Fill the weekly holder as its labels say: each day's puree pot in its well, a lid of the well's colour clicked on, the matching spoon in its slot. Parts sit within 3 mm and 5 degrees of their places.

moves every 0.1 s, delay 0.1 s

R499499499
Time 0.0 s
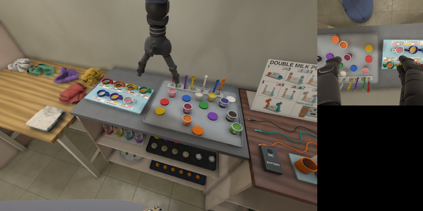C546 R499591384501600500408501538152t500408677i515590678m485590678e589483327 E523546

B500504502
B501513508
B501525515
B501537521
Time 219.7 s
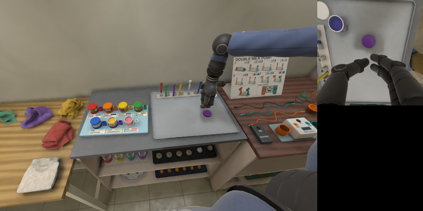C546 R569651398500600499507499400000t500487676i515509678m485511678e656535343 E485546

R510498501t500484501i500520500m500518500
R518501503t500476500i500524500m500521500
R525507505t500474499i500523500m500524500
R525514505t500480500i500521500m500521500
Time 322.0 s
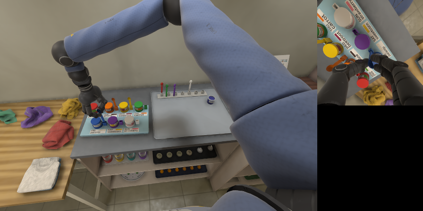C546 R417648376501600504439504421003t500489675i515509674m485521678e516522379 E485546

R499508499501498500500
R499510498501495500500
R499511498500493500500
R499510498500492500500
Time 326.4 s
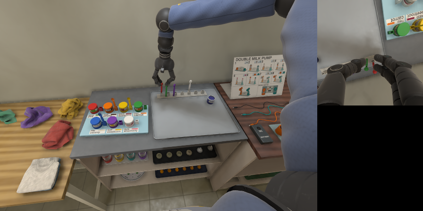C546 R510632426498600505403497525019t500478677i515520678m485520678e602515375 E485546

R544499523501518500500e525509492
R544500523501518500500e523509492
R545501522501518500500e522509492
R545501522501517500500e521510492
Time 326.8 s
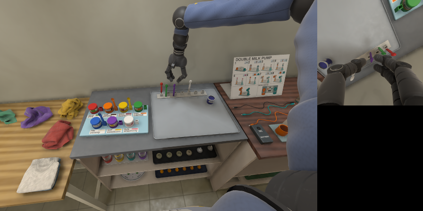C546 R529633437499600506414496551019t500478677i515520678m485520678e613518371 E485546

R544502522501517500500e518510493
R540504521501516500500e514511495
R535505518501514500500e512511496
R528507514501511500500e508510498
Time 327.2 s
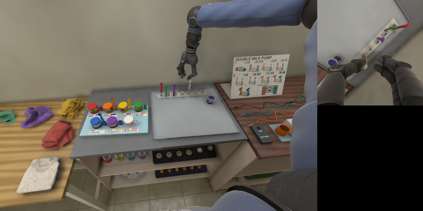C546 R547635447499600507429495570019t500478677i515520678m485520678e621522367 E485546

R521509510501509499500e505509499
R512508505e501508501
R505506502e500505501
R501503500501500500500
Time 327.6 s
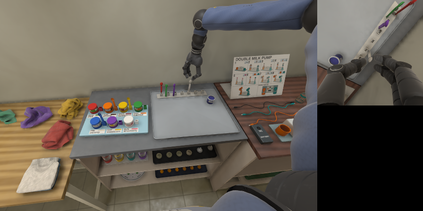C546 R555639452500600507437495577019t500478677i515520678m485520678e624525366 E485546

hold
hold
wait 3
R498497499
hold
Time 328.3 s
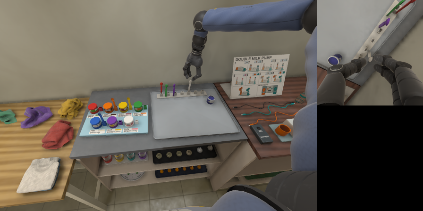C546 R556640452500600508437494577019t500478677i515520678m485520678e625525366 E485546

hold
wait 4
R499503499500498500500
R499510499500496500500
R500522499500496500500
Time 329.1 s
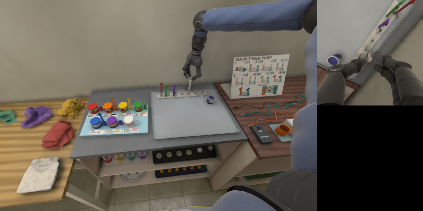C546 R555640452500600508436494576019t500478677i515520678m485520678e624525366 E485546

R500532499
R500533498
R499525499e495512505
R499512498e495506504
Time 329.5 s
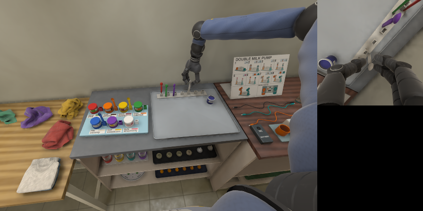C546 R555653452500600507433494574019t500478677i515520678m485520678e623532368 E485546

Re498504502
hold
hold
R500499499
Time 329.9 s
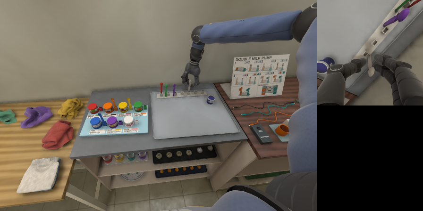C546 R555656452500600508433494574019t500478677i515520678m485520678e623533369 E485546

hold
hold
R500498499
hold
hold
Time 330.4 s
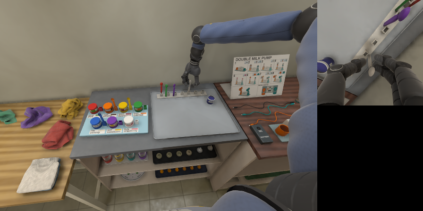C546 R556656452500600508433494574019t500478677i515520678m485520678e623533368 E485546

hold
Rt500504499m500495498
hold
Rt500504499
Rt500504500m500496499
Rt500504500m500496499
Rt500504500m500496499
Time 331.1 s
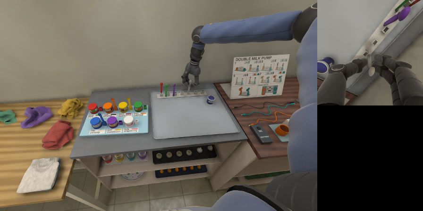C546 R556656452500600508433494574012t500483676i515520678m485516676e623533368 E485546

Rt500505499m500496499
Rt500505499m500496499
Rt500505499m500496499
Rt500505499m500496499
